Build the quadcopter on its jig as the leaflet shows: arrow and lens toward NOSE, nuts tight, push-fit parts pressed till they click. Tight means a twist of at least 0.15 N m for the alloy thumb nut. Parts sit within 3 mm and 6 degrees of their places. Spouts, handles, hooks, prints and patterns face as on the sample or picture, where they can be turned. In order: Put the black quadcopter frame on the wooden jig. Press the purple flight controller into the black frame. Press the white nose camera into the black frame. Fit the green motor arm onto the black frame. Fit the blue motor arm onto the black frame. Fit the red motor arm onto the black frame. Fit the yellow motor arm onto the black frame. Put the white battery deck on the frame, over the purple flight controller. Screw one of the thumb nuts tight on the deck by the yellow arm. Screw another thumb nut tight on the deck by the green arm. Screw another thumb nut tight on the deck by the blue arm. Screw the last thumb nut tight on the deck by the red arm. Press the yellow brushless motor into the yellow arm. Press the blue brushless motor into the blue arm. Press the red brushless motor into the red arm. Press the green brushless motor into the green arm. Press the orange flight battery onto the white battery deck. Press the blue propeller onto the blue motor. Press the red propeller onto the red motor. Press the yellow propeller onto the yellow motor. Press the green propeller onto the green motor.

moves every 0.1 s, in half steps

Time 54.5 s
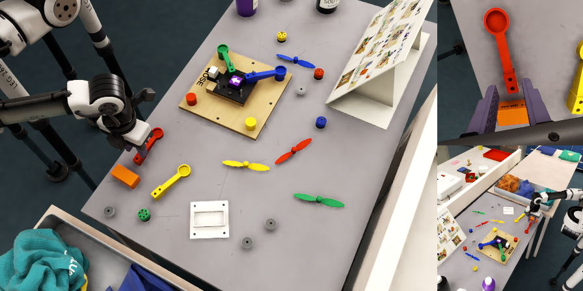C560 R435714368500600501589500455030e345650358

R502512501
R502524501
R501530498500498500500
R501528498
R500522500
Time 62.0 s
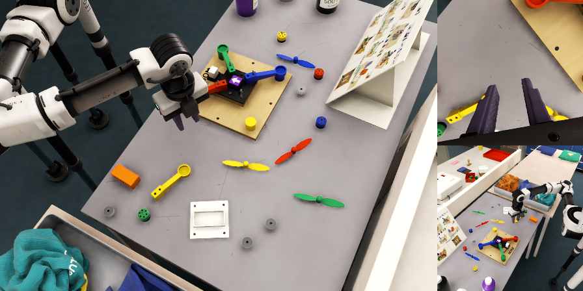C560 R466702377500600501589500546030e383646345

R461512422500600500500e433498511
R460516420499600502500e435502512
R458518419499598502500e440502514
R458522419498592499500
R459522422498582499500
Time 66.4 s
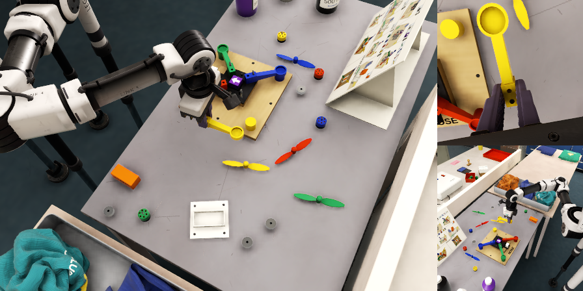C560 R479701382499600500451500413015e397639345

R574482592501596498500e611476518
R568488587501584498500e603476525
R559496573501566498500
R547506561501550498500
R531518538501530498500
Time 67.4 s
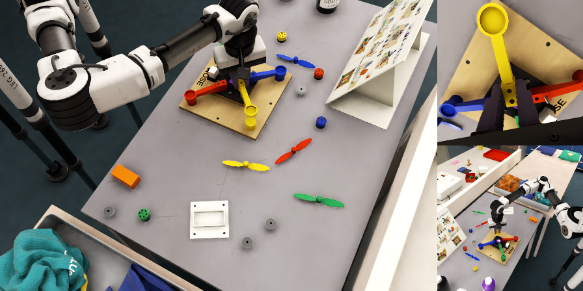C560 R498703406499600500404499471015e427636352

hold
R500502500
R500504500
R500510500
R500514500
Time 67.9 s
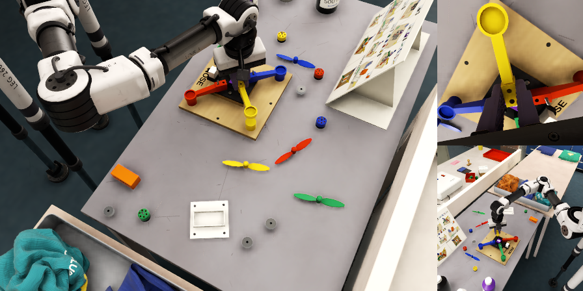C560 R498705406499600500404499471015e427636352

R500512500
hold
hold
hold
R499508497
R501518498e502502501
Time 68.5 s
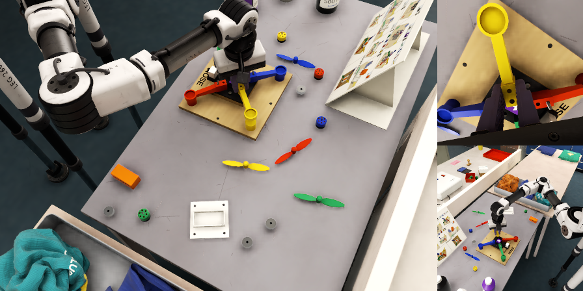C560 R498707406499600500404499471015e427638351

R500526500
R500526500
R500522500
R500518500
R500514500
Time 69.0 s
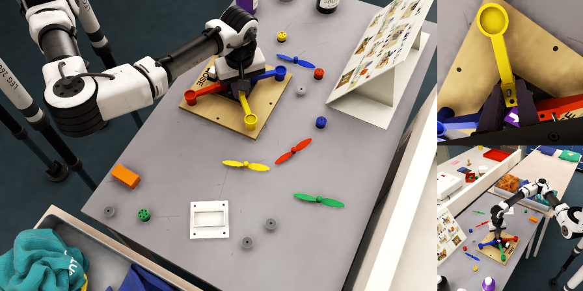C560 R498713406499600500404499471015e428640351

R500510500
hold
hold
hold
R501500498500500500510
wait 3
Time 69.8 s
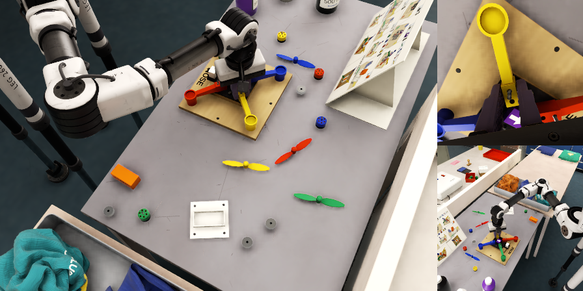C560 R498713406499600501404500471025e428641351

hold
hold
R499496502
R499480502
R499460497500496500526
R495444482500492500500e481468498
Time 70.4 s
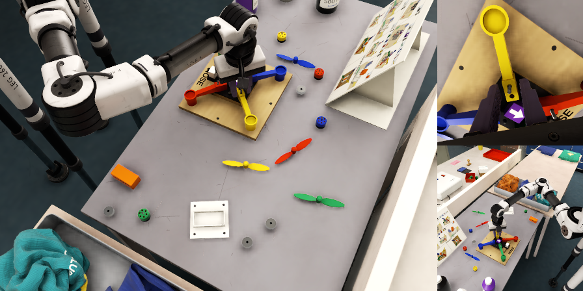C560 R498709406499600500405500470025e427639351

R490440460500486500500
R482458425500472500500
R474484395502456501500e423506476
R470502378500444500500e416514477
R468510375500438500500e422520482
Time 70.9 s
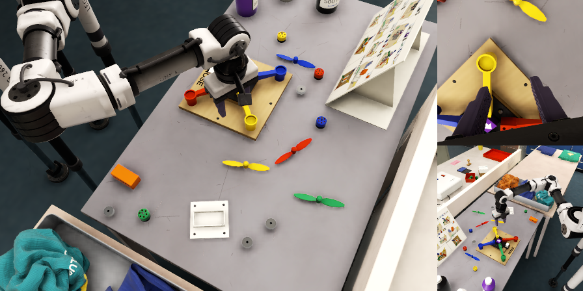C560 R493701384500600501419501442051e410637347

R467514377499434502500e432524486
R469516377499432502500e441522490
R469518377498432499500e448522494
R469522380498434499500e452524495
R471524385498440499500e466520497
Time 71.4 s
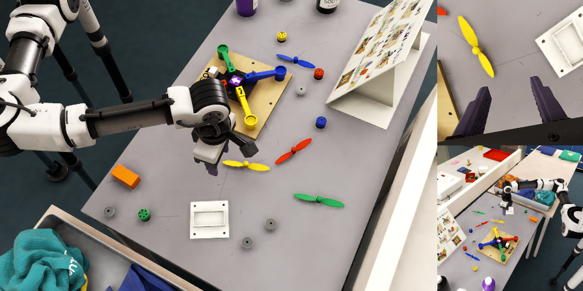C560 R484705351500600501468501405051e394643344

R474526393500448500500e474516499
R478526410500460500500
R481526427498472499500
R487528452497482501500
R493528472497490501500
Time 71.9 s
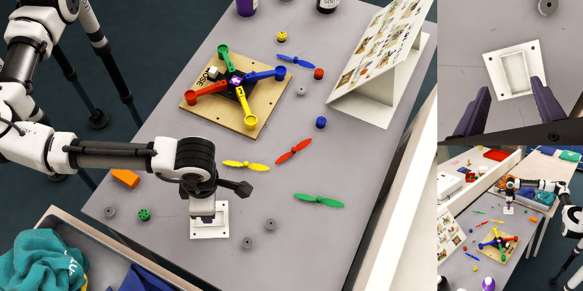C560 R478713329499600501501501400051e390649344

R497516488
R500504496
hold
hold
R500514500
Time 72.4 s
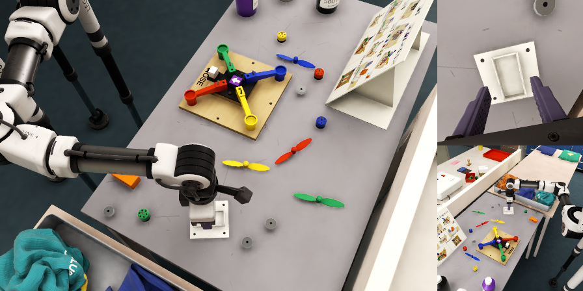C560 R478715328499600500502500400051e390650344

R500528500
R500534500
R500530500e500508500
R500524500
R502518501
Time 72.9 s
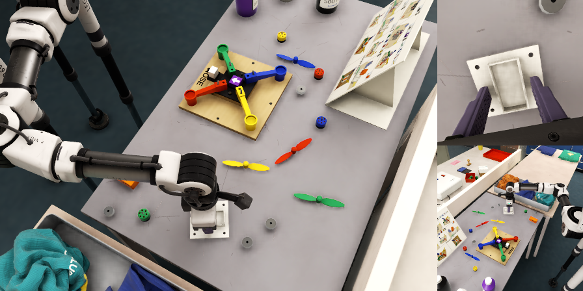C560 R478723328499600501502501400051e390653344

R500512500
R500504500
hold
R500500500500500500460
R500500500500500500460
R500500500500500500460
hold
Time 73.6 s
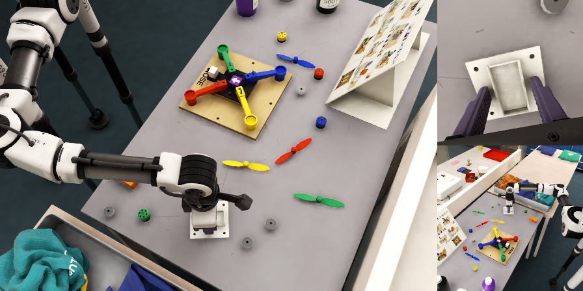C560 R478724328499600501502501400049e390654344

hold
R500500500500500500460
R500500500500500500490
R500500500500500500490
R500500500500500500490
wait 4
R500482500500498500500
R501464507
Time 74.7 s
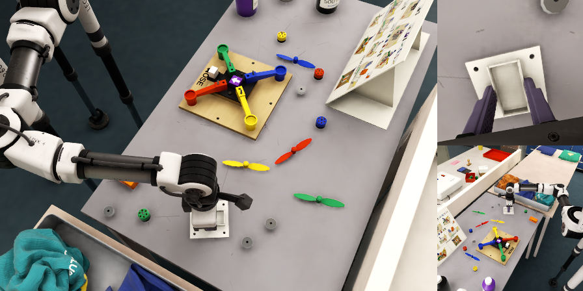C560 R478723328499600500503500400036e390653344

R504454528500504500500
R512454556502512501500e502470501
R516456585502522501500
R520458604500530500500
R522460614500534500500e522476501
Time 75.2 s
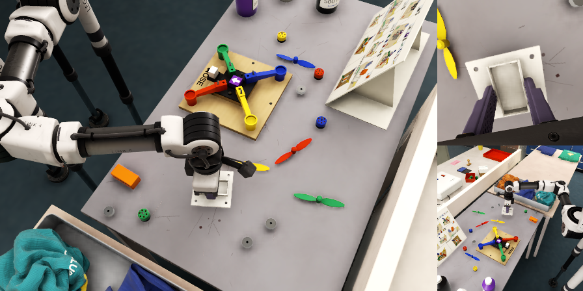C560 R482711345499600500488500401036e391647344

R521464616502538501500e532476502
R522466618503538499500e540478503
R522470618501536498500e544476505
R522472620500530500500e556474508
R523474621502520501500e566480511
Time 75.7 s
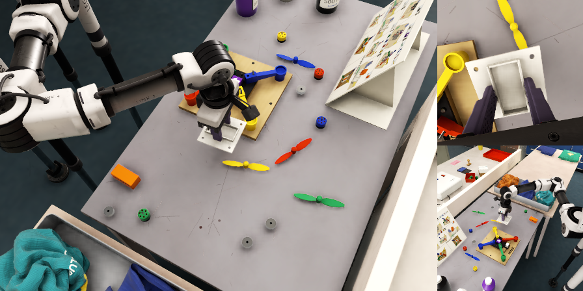C560 R487701376500600500457500410036e403640345

R523478621502510501500e571484513
R522482618e576486517
R521494611e576488522
R519506601e574492525
R516514585
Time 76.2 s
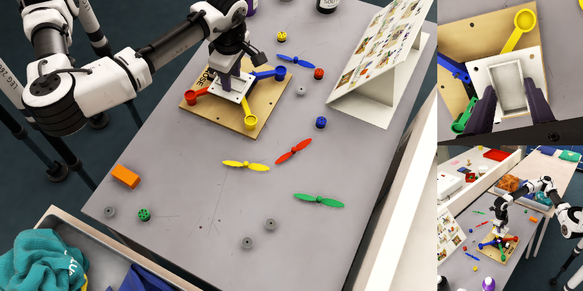C560 R493699407499600500453500412036e423636350

R512516565
R508522539
R505526518
R500518504
hold
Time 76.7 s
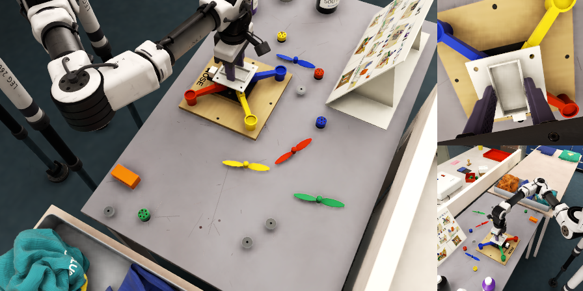C560 R495704417499600501453500412036e431639353

hold
hold
R500502500
R502506501501502498500
R502516501
R501522498500500500500
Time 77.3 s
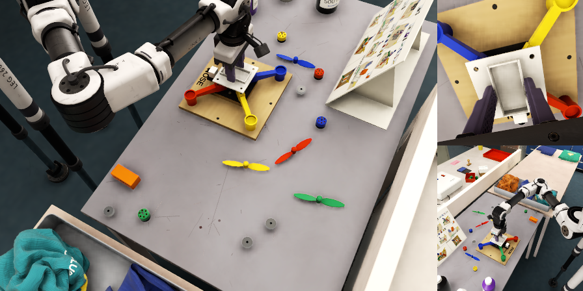C560 R495706417500600501452501412036e431640353

R500522500
R500516500
R500508500
hold
hold
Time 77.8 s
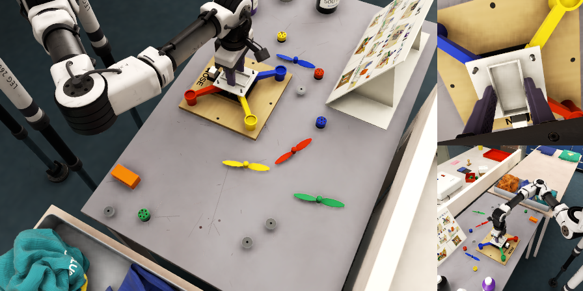C560 R495709417499600500452500412036e432641353

R500502500
R500500500500500500510
hold
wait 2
R500496500
R500480500501498498500e494484499
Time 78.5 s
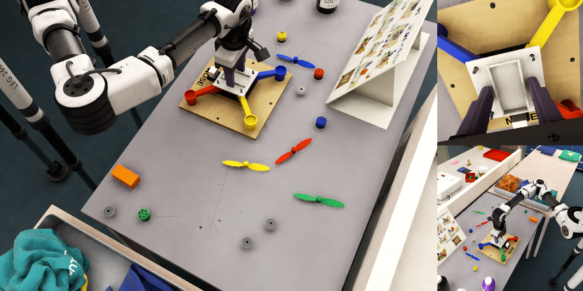C560 R495708417499600500452500412046e432641353

R504462500500494500490
R522456499500478500500
R543462498500460500500
R559472496500440500500e535498519
R566484495500424500500e544502525
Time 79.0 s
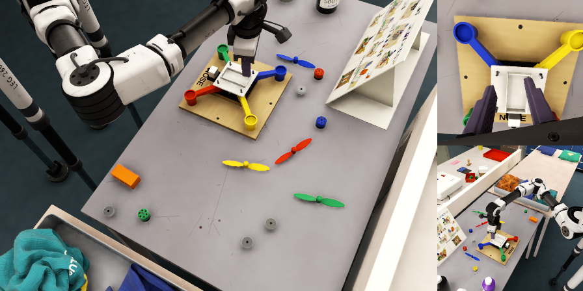C560 R505699416499600501487501401036e436638356

R571494495500410500500e546512525
R572504496500402500500e550520530
R575514495498396499500e546524528
R575522495499396497500e546526530
R572528496501404498500e543522531
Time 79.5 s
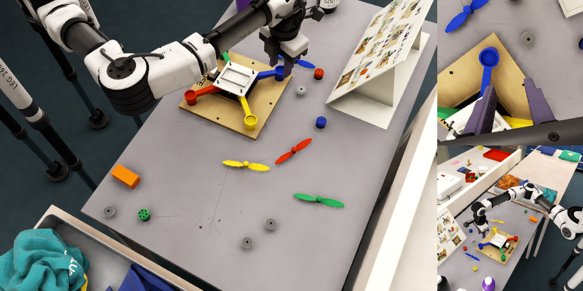C560 R525702415499600501571501429036e449643363

R568534496498416499500
R559542496498434499500
R548548496499452497500
R532546497499472497500
R516536499500486500500
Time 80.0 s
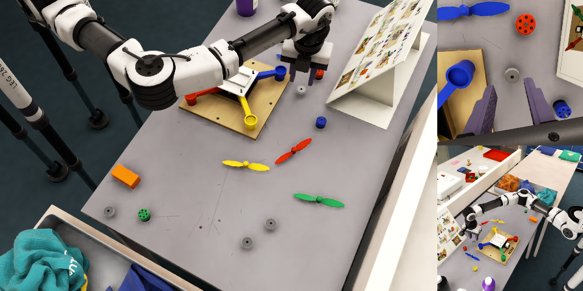C560 R538713414499600500595501469036e458650371

R507520499500494500500
hold
hold
hold
R500512500
R500524500500502500500e500506500
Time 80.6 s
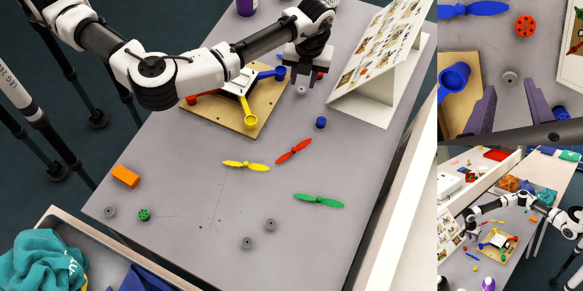C560 R538716414499600500596501471036e459652371

R500528500e498504499
R500524500e498506499
R500520500
R500516500
R500508500
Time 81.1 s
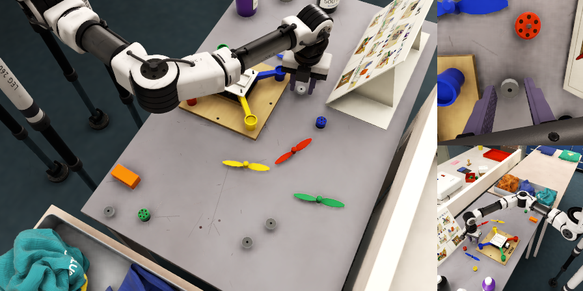C560 R538722414499600500595501470036e459654372

hold
hold
R500500500500500500464
hold
hold
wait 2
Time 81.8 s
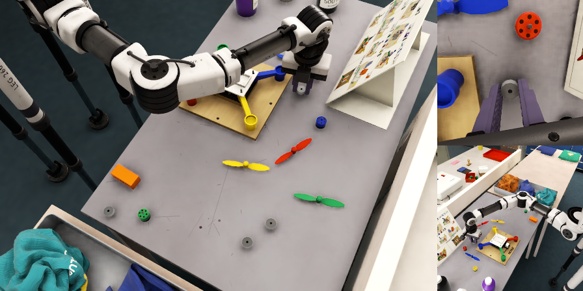C560 R538722414499600500595501470021e459655372

hold
hold
hold
R500482500500498500500
R496462498500494500500
R482452496500478500500
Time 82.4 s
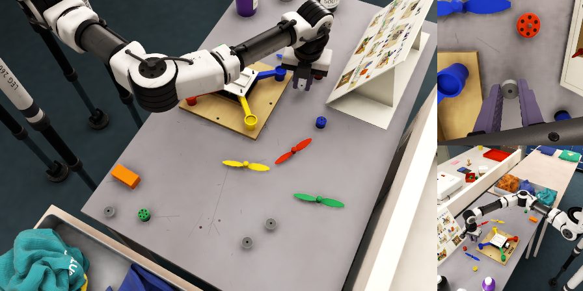C560 R537717414499600500597501474020e459653371

R468450494500462500500
R456454491500442500500e466472469
R450460490500426500500e464478468
R446464488500412500500e459484465
R444468487500404500500e458488467
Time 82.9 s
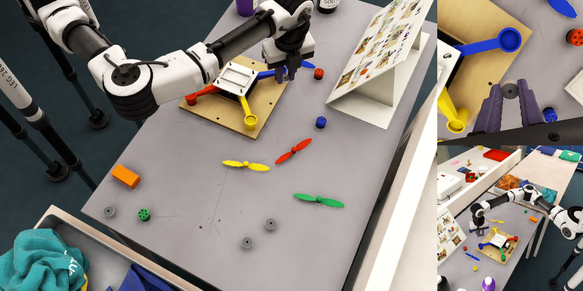C560 R525706411500600500592500538020e450647363

R444470487500398500500e457490469
R444474487499396502500e458492472
R444476487499396502500e459490474
R444478487499398502500e455496473
R444480487500404500500e456502475
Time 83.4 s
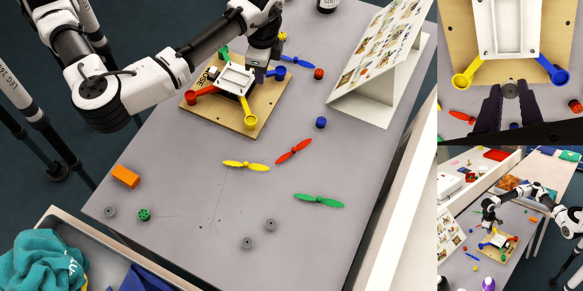C560 R510698408500600500522500598020e438645355

R446486488500414500500e457502478
R450500490499428502500e459508479
R458512491499442502500e467510485
R472524494502464501500e476516489
R488528497502486501500
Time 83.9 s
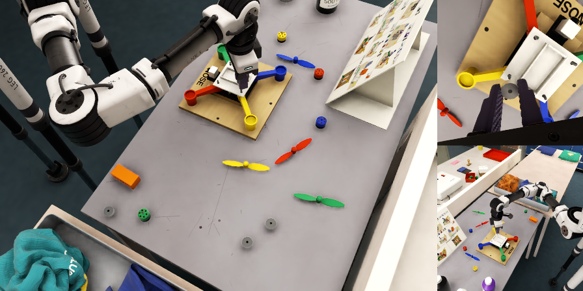C560 R499701406500600501470499595020e428647350

R496518498
R500508500
R500500500500500500500
R500500500
hold
R500502500500498500500
R500506500
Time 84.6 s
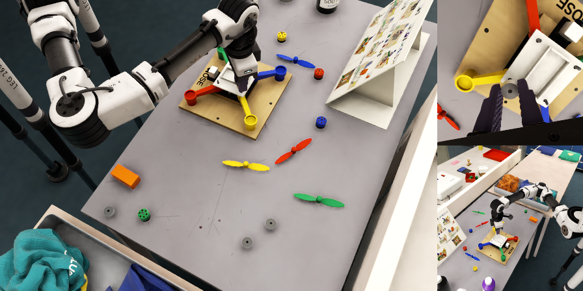C560 R499702405499600501469499595020e427649350

R500512500500498500500
R500516500
R500514500
R500510500
hold
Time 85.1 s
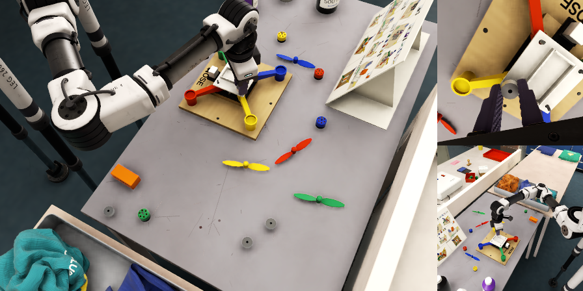C560 R499706406500600501468499595020e427651350

hold
R500502500500534500500
R500502500500572500500e500496500
R500502500500596500500
R500502500500606500500e501492503
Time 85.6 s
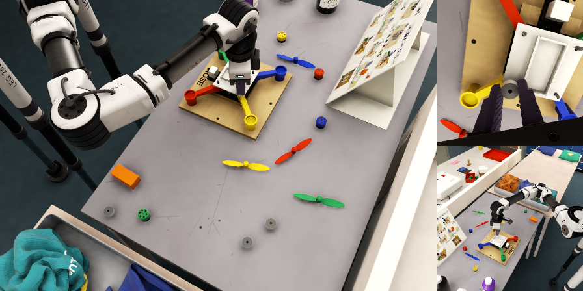C560 R499706406500600501512499599020e427650350

R500502500500610500500
R501502498500612500500e498494499
R501502498500614500500
R500502500500614500500e500492500
R500502500500612500500
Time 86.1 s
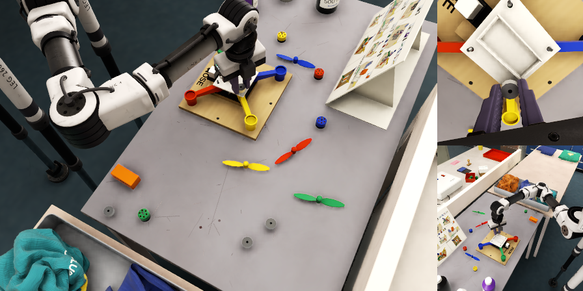C560 R499706406499600500592500539020e427648350

R500502500500612500500e498494499
R500502500500612500500
R500502500500612500500e498492499
R500502500500612500500
R500502500500612500500e498494499
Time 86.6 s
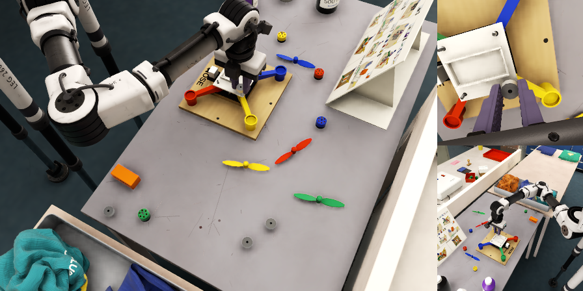C560 R499706405499600500580501440020e427647350

R500502500500612500500
R500502500500612500500e498492499
R500502500500612500500
R500502500500612500500e501486503
R500502500500612500500
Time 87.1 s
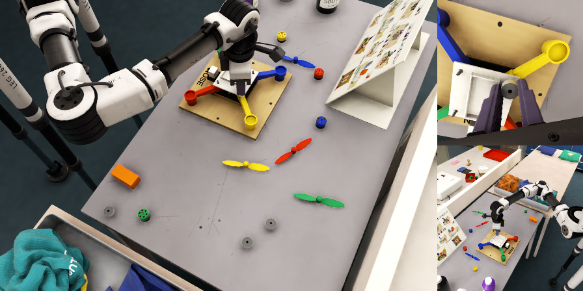C560 R499706405499600501489500401020e427645350

R500502500500612500500
R500502500500612500500e498492499
R502502501500612500500
R502502501500614500500e501484503
R500502500498614499500
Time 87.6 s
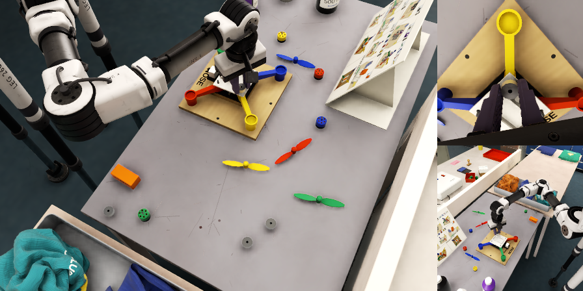C560 R499706406499600501408499461020e427642351

R500502500498612499500
R500502500500610500500e501486503
R500502500500600500500
R500502500500584500510
R500502500500550500509
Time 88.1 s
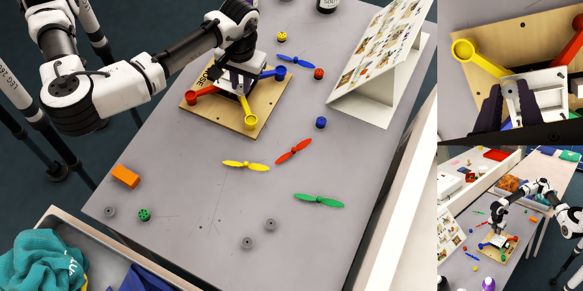C560 R499706405499600500414499552020e427639351

R500502500500518500500
hold
hold
hold
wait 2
R500498500500464500500e500500500
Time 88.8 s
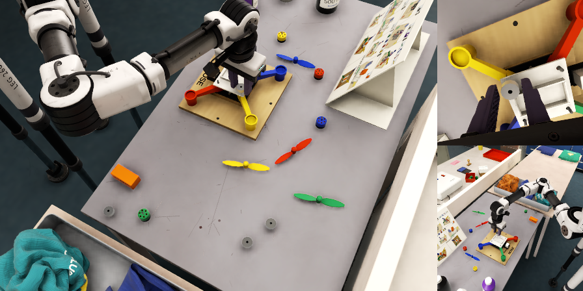C560 R499706405499600500419499558029e427639351

R500500500500426500500
R500500500500402500500e499512497
R500500500500390500500
R500500500500384500500e499510497
R500502500500382500500
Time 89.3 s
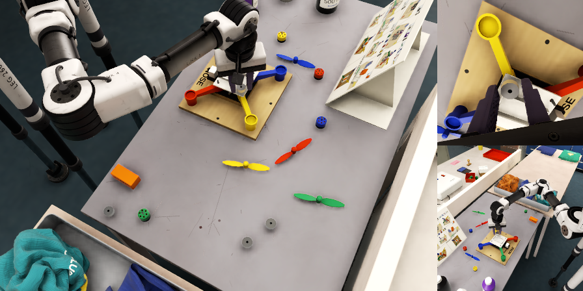C560 R499706406499600501404500473029e427642351

R500500500500384500500e502506501
R500500500500384500500
R500500500500384500500e502506501
R500500500500384500500
R500500500500382500500
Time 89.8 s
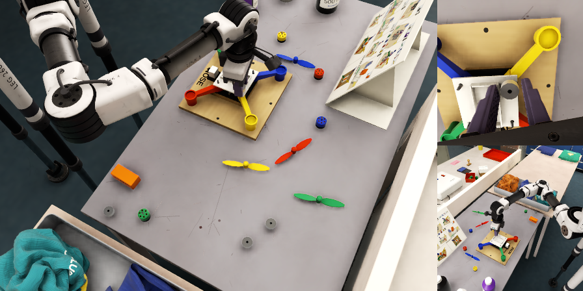C560 R499706406499600501479501402029e427645350

R500500500500382500500e504506502
R501500498498384499500
R500500500498384499500
R500502500500384500500e502506501
R500500500500384500500
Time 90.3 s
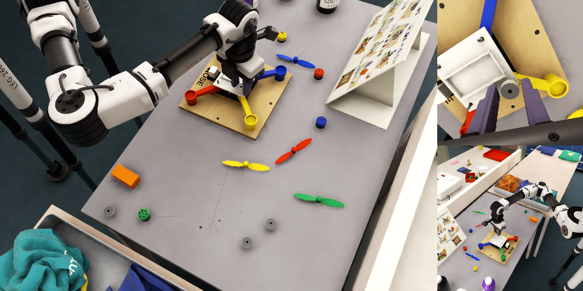C560 R499706406500600501577501436029e427647350

R500498500500384500500e502504501
R500500500500382500500
R500500500500382500500e502504501
R500500500500384500500
R500500500498384499500e502504501
